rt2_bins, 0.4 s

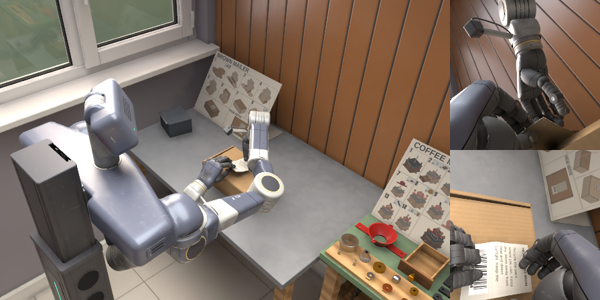R 618 56 123, -13 -16 -98, 60 77 -20, 40, tips 14 19 124, 21 74 125, 4 74 126, -13 75 121, -28 77 109. L 551 81 118, 95 3 -31, -31 -1 -95, 0, tips 16 -42 124, 21 -52 125, 4 -53 125, -12 -49 121, -28 -49 110. Base. Camera -356 -802 1175, 56 56 -61, 71 -70 1

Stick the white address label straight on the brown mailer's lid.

0 128 133 112 128 128 128 148 128 128 128 128 128 128 128 128 128 128 128 128 128 128 128 128 128 128 128 128 128 254 128 128 128 128 128 128 128 128 128 128 128 128 128 128 128 128 128 128
